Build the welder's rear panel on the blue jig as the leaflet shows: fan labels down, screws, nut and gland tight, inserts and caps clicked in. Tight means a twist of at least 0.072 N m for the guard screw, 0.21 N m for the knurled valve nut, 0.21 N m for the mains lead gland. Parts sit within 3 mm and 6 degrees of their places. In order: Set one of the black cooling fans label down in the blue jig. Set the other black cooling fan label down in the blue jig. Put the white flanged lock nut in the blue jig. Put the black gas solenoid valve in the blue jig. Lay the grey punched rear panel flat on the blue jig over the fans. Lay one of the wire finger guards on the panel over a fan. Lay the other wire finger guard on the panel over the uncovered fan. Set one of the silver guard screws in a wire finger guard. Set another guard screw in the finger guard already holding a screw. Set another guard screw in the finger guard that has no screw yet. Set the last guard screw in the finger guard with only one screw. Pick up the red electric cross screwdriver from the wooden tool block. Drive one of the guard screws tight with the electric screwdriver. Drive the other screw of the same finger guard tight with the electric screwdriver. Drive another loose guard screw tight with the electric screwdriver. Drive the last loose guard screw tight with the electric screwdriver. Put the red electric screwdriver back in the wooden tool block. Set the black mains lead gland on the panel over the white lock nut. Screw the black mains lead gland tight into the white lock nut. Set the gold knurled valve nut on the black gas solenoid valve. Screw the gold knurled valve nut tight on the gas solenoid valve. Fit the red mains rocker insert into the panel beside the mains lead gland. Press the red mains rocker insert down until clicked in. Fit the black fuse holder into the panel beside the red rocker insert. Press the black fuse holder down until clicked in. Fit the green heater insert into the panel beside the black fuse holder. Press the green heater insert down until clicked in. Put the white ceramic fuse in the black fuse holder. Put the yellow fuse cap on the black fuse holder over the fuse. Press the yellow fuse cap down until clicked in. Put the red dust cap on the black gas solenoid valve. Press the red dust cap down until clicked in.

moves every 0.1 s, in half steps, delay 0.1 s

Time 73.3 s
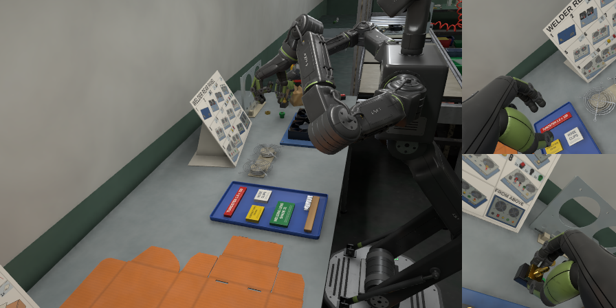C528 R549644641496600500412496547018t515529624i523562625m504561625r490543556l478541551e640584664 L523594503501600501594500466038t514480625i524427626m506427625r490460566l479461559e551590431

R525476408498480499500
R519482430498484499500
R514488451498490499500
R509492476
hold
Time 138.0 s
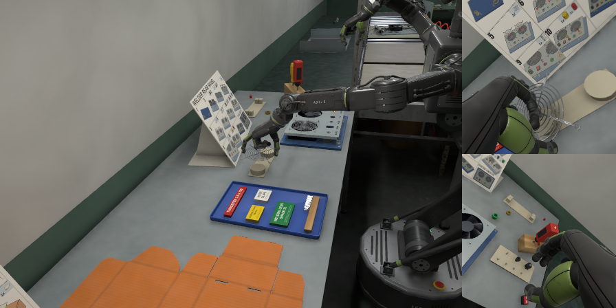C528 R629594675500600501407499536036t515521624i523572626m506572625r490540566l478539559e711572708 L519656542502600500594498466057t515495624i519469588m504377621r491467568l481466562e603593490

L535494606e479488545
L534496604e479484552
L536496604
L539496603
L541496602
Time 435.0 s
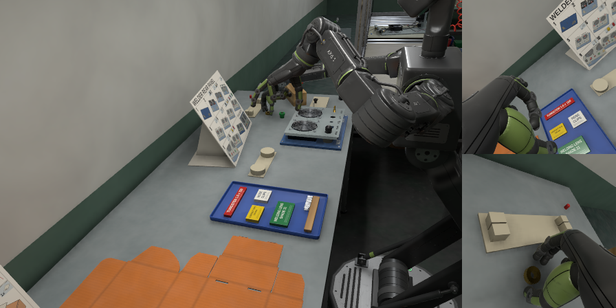C528 R534673680499600503460497592042t515518624i523576625m507575625r490540566l478539559e618612636 L530595488501600501593499464061t514494625i519469588m504368619r491467568l481466562e568574409

hold
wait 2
Rt500504500i500495500m500495500
hold
Rt500504500i500495500m500495500
Rt500504500i500495500m500495500
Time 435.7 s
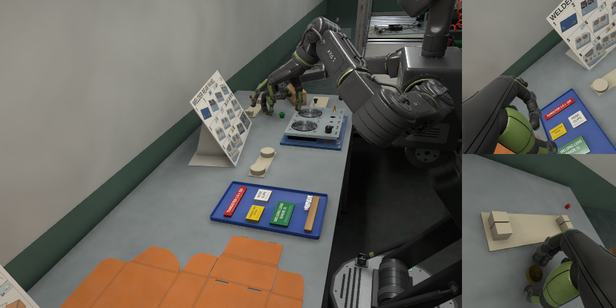C528 R534673679499600503460497592036t515520624i523572625m506571625r490540566l478539559e618612636 L530595488501600501593499464061t514494625i519469588m504368619r491467568l481466562e568574409

Ri500495500m500495500
Rt500504500i500495500m500495500
Rt500504500i500495500m500495500
Rt500504500i500495500m500495500
Rt500501500i500495500m500498500
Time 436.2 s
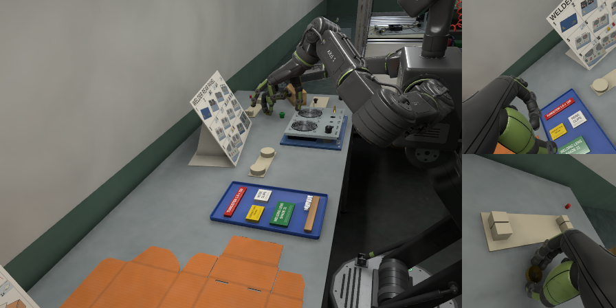C528 R534673679499600503460497592024t515525624i523565625m506564625r490540566l478539559e618612636 L530595488501600501593499464061t514494625i519469588m504368619r491467568l481466562e568574409

Rt500502500i500499500
Rt500507499i500498499m500498499r500500499l501500499
Rt500509498i499498499m500497499r500500497l501500497
Rt500507498
Rt500507499i499495499m500496499r500500497l500500497
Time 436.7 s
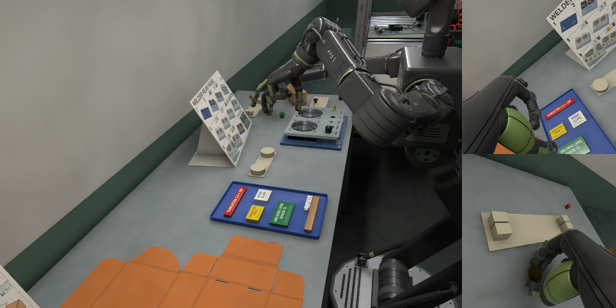C528 R534673679499600503460497592021t515527624i524563626m507563626r490540564l479539558e618612636 L530595488501600501593499464061t514494625i519469588m504368619r491467568l481466562e568574409

Ri500495499r500500497l500500498
Rr500500497l500501498
hold
R503488497500498500500t501508498r500501498l500501498e503488503
R507472494500492500500
R515458491500484500500
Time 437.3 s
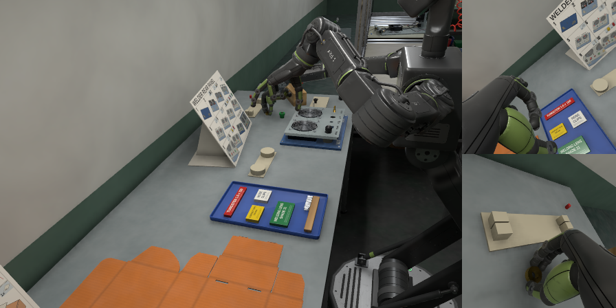C528 R534673679500600503460497592021t515526625i524562626m507563626r491540560l479540554e618611637 L530595488501600501593499464061t514494625i519469588m504368619r491467568l481466562e568574409

R524458487499472502500m499496498r499501499l500501499
R526462486499464502500
R527470484500462500500
R527474484500462500500t501509498r500501499
R528478482500462500500m500496499
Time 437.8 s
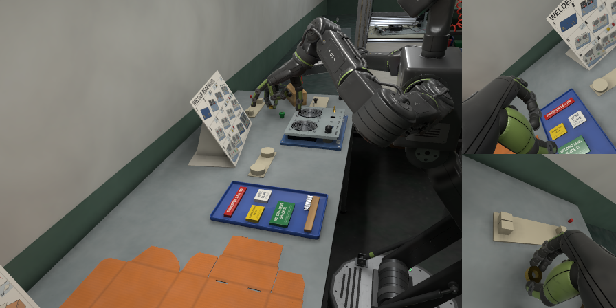C528 R539663675498600503438497578021t515527625i524562626m506562625r490541558l478541553e630606643 L530595488501600501593500464061t514494625i519469588m504368619r491467568l481466562e568574409

R526482481500462500500t501510498i499495499r500501499l500500499
R526482481500462500500t501507498i499496499m500497499
R527480484499462502500
R527480484499462502500l501500501
R528482482498462499500t501509498i499495498m500496498
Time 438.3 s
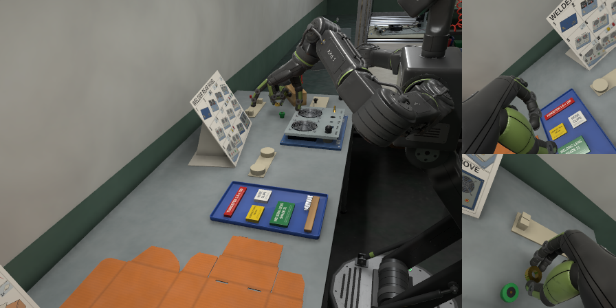C528 R546659671497600502414497551021t516527624i524563626m506562625r490542557l478541552e643604647 L530595488501600501593499464061t514494625i519469588m504368619r491467568l481466562e568574409

R526482481498462499500t501507499i499496499m500497499r500500501
R525480483500462500500t501508499
R527482484500462500500
R528482482500462500500
R528482482500462500500t500508498i499495498
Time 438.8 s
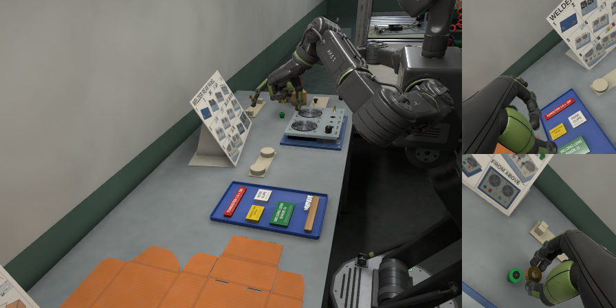C528 R552655666497600501402497518021t516527625i523563626m506562626r490542558l479541553e651602648 L530595488501600501593499464061t514494625i519469588m504368619r491467568l481466562e568574409

R525482483500462500500r500500499e513492501
R527480484500462500500m500496499e513490501
R525480483500462500500t501509498l500500499
R528482482500462500500r500500499
R528482482500462500500t501510498i500495499m500496498
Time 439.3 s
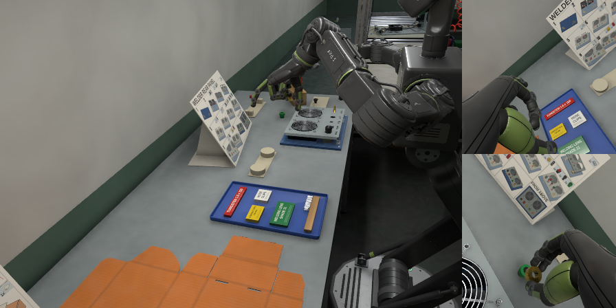C528 R559650662497600500401497483021t515527625i523562625m506562626r490542558l479541553e655601649 L530595488501600500593499464061t514494625i519469588m504368619r491467568l481466562e568575409

R527482484500462500500r500501499l500500499
R525482483500462500500r500501499
R525482483500464500500
R523484484501466498500
R519486487501472498500
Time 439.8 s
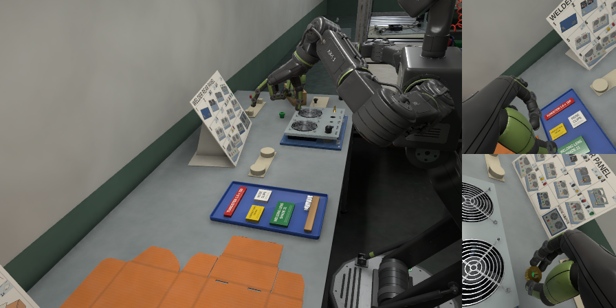C528 R566646657497600499413497450020t516527625i524563626m506562625r490543556l478541551e657601649 L530595488501600500593499464061t514494625i519469588m504368619r491467568l481466562e568574409

R513490491498482499500
R507494494
hold
hold
hold
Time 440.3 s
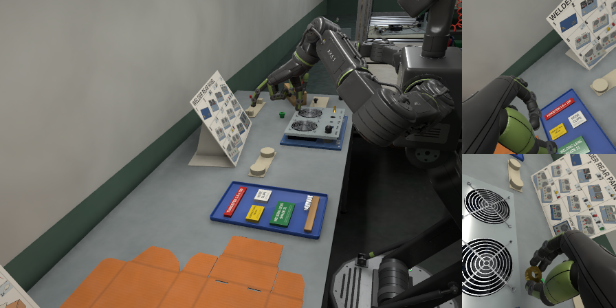C528 R568644656498600498421497439020t516527625i524563626m506562625r490543556l478541551e656601649 L530595488501600500593499464061t514494625i519469588m504368619r491467568l481466562e568574409

B496500500
B486500500
B471500500
R511492496502500501500 B458501500
B448501500
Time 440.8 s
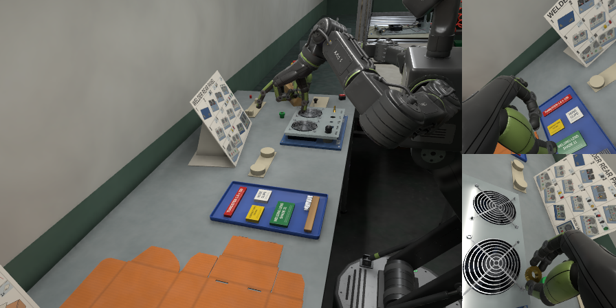C528 R575645653498600498421497439020t516527625i524563626m506562625r490543556l478541551e662600647 L536595486501600500593499464061t514494625i519469588m504368619r491467568l481466562e574574406

B443501500
B443501500
R494502499 B449501499
B459500499
B473500500
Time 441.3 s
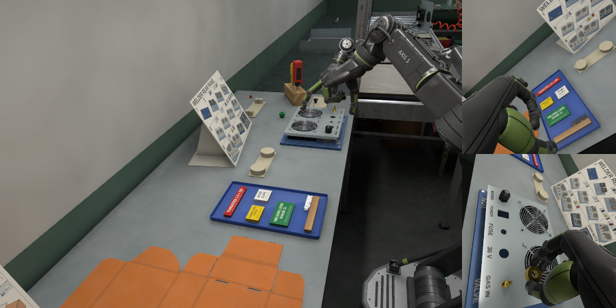C528 R604644642497600498421497439020t516527625i524563626m506562625r490543556l478541551e688601636 L565594475500600501593500464061t514494625i519469588m504368619r491467568l481466562e600574396

B488500500
hold
hold
hold
hold
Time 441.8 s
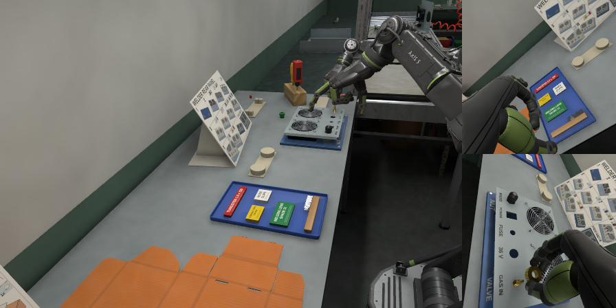C528 R607645641498600498421497439020t516527625i524563626m506562625r490543556l478541551e694601634 L568595474501600500593499464061t514494625i519469588m504368619r491467568l481466562e607574394

hold
hold
hold
Rt500510498i499494498
hold
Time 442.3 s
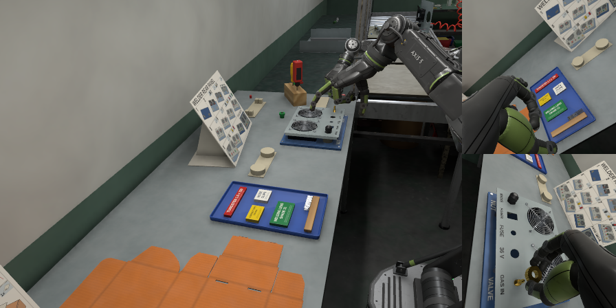C528 R608644641498600498421497439020t516527625i524563626m506562625r490543556l478541551e695601634 L569595474501600501593500464061t514494625i519469588m504368619r491467568l481466562e607574394

hold
R504508500t501509498i499495499m500497499
R504520500t501507498i499496499
R502526501500498500500r500499501l501500501
R501526503
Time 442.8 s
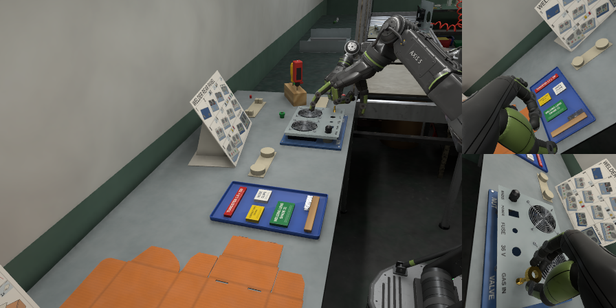C528 R608647641498600498421497439021t515526625i524562626m506562625r490543556l478541551e695601634 L569595474501600500593500464061t514494625i519469588m504368619r491467568l481466562e607574394

R502516501l501500502
hold
R502496496500500500500
hold
R501498498
hold
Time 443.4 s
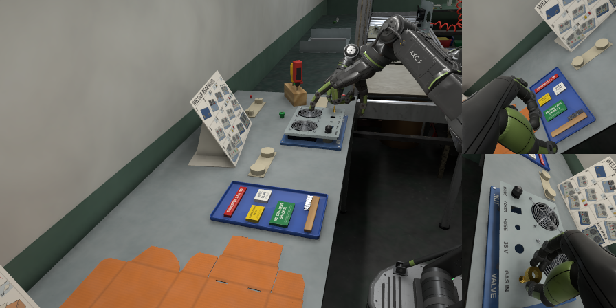C528 R608651641498600498421497438021t515526624i524562626m506562625r490542558l479541553e694602634 L569595474501600500593499464061t514494625i519469588m504368619r491467568l481466562e607574394

R501500498
R501502498497500503500
R501506498496500505500
R503506499496500505500
R501504498498500505500
hold
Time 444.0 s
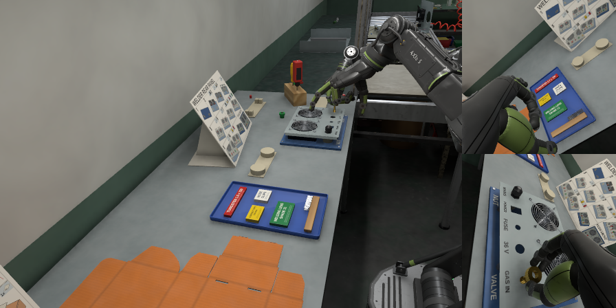C528 R607652641496600495422494438021t515526624i524562626m506562625r490542558l479541553e695603633 L568595474501600500593499464061t514494625i519469588m504368619r491467568l481466562e607574394

hold
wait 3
R503496497
hold
hold
hold
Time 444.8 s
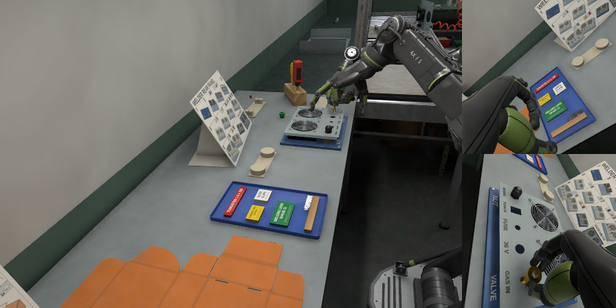C528 R607652641494600495422492438021t515526624i524562626m506562625r490542558l479541553e695603633 L569595474501600500593499464061t514494625i519469588m504368619r491467568l481466562e607574394

R501508498
R501516498
R502520496
R501518498
R501516498
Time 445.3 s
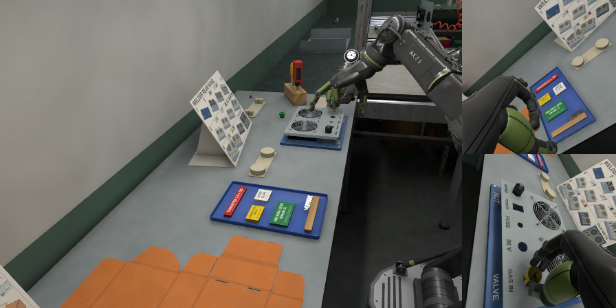C528 R607656641494600495422493438021t515526624i524562626m506562625r490542558l479541553e695604633 L568595474501600500593499464061t514494625i519469588m504368619r491467568l481466562e607574394

R501508498
R503504499
Rt501509498
Rt501510498i499495498l500500499
Ri499494498m500496499r500501499
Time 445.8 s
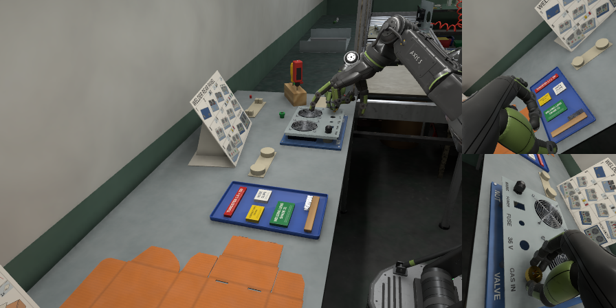C528 R607658641494600495422492438020t515527624i524562626m506562625r490542558l479541553e695605633 L569595474501600501593500464061t514494625i519469588m504368619r491467568l481466562e607574394

Rl500500498
hold
R501502498r499500499
R501498498501500498500
hold
R501502498
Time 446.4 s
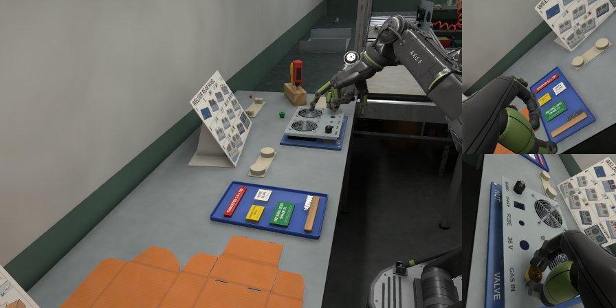C528 R607658641495600496422493438020t516527624i524562625m506562626r490543556l478541551e695605633 L569595474501600501593499464061t514494625i519469588m504368619r491467568l481466562e607574394

R501504498
hold
hold
hold
hold
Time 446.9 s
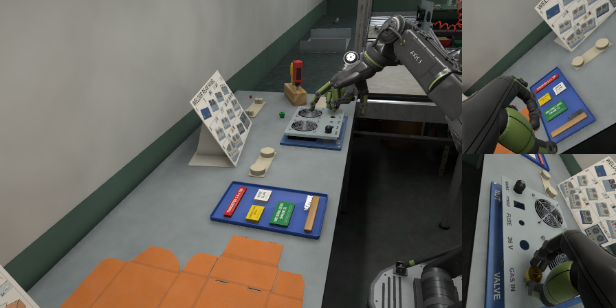C528 R607658641495600496421493438020t516527624i524562625m506562626r490543556l478541551e694605633 L569595474501600501593500464061t514494625i519469588m504368619r491467568l481466562e607574394

R501498498
R503496499
R503496497
R505496498
R505500498
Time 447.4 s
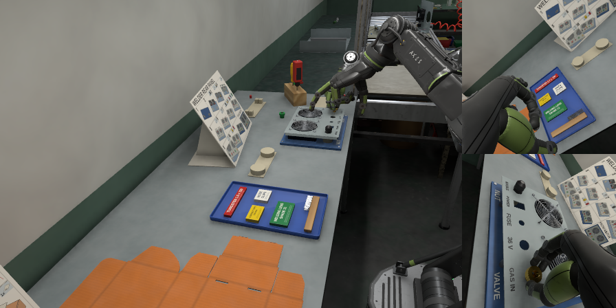C528 R607658641495600496422493438020t516527624i524562625m506562626r490543556l478541551e695605633 L568595474501600500593499464061t514494625i519469588m504368619r491467568l481466562e607574394

R503504497
hold
hold
hold
hold
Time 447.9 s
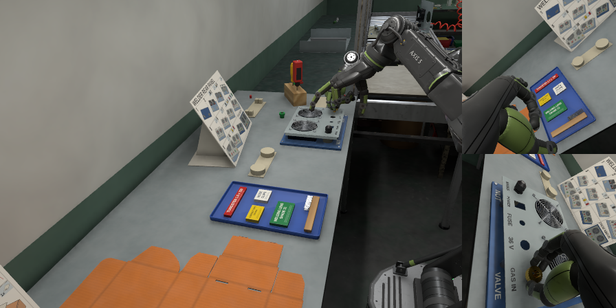C528 R607658641495600496422493438020t515527624i524562625m506562626r490543556l478541551e695605633 L569595474501600501593500464061t514494625i519469588m504368619r491467568l481466562e607574394

R503498499
R501496498
hold
R500498496
R500500496
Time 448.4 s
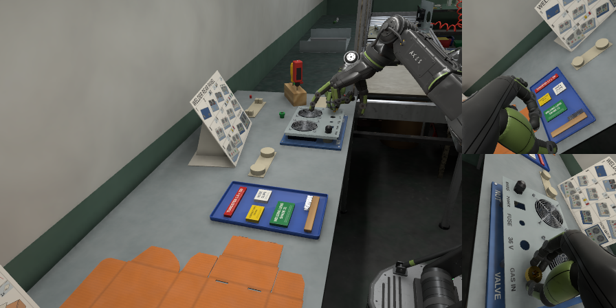C528 R607658641495600496422493438020t515527624i524562625m506562626r490543556l478541551e695605633 L568595474501600500593499464061t514494625i519469588m504368619r491467568l481466562e607574394

R501504498
hold
hold
hold
hold
hold
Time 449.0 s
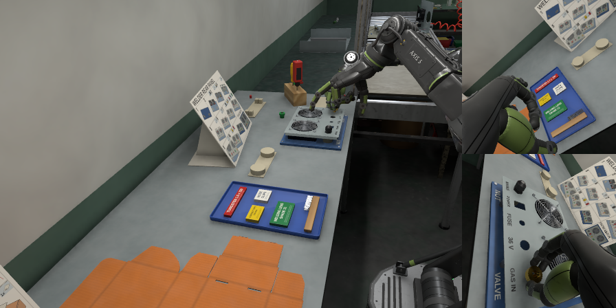C528 R607658641495600496422493438020t515527624i524562625m506562625r490543556l478541551e695605633 L568595474501600501593499464061t514494625i519469588m504368619r491467568l481466562e607574394

R501498498
R501496498
R503496499
R502496501
R502500501
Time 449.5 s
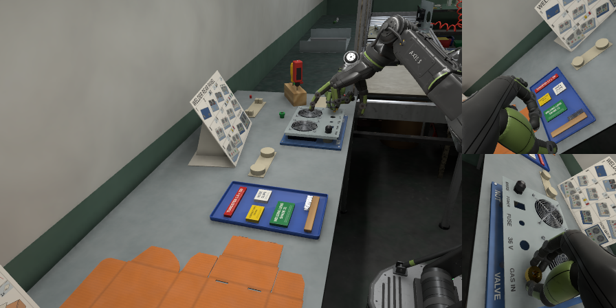C528 R607658641495600496422493438020t515527624i524562625m506562626r490543556l478541551e695605633 L568595474501600500593499464061t514494625i519469588m504368619r491467568l481466562e607574394

R500504500
R501504498
hold
hold
hold
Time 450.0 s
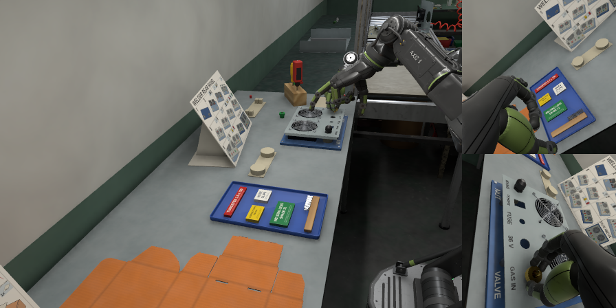C528 R607659641495600496422493438020t515527624i524562625m506562626r490543556l478541551e694605633 L568595474501600500593499464061t514494625i519469588m504368619r491467568l481466562e607574394

R503500497
R503504497
hold
R501500498
Rt503510498i499495499m500495498l500501500
hold
Rt503512497i499494498
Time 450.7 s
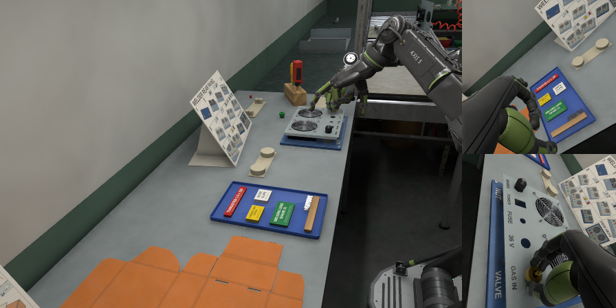C528 R607659641495600496422493438020t515527624i524562626m507562626r489543556l478542551e694606633 L569595474501600501593500464061t514494625i519469588m504368619r491467568l481466562e607574394

Rt503513497i499493498m500494497
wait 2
R502500496500506500500
R503500497500536500500
R503500497500570500500
R503500497500580500500
R503500497500574500500
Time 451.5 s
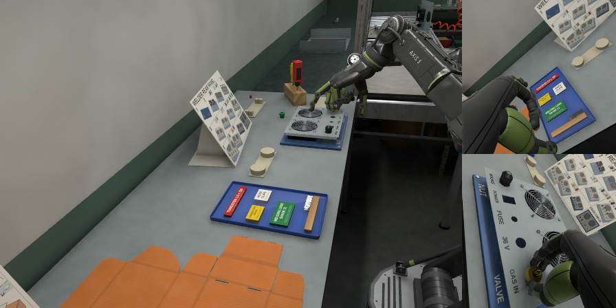C528 R607659642495600497408494460020t515527624i524562626m507562625r489543556l478542551e701604633 L568595474501600500593499464061t514494625i519469588m504368619r491467568l481466562e607574394

R503500497500568500500
R503500497500564500500
R503500497500564500500
R503500497500566500500
R503500497500568500500
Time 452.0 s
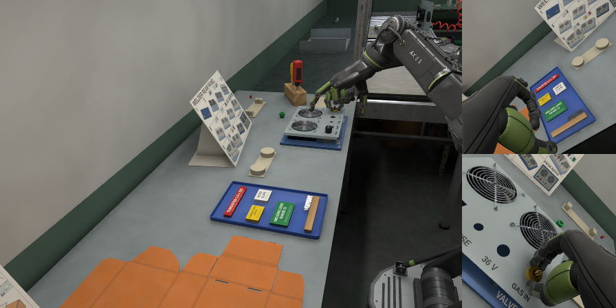C528 R607659642495600501403494522020t515528624i524562626m507562625r489543556l478542551e708600633 L568595474501600500593499464061t514494625i519469588m504368619r491467568l481466562e607574394

R503500497502580501500
R503500499503594499500
R503500499501604498500e422526502
R503500499501606498500
R503500499503608499500
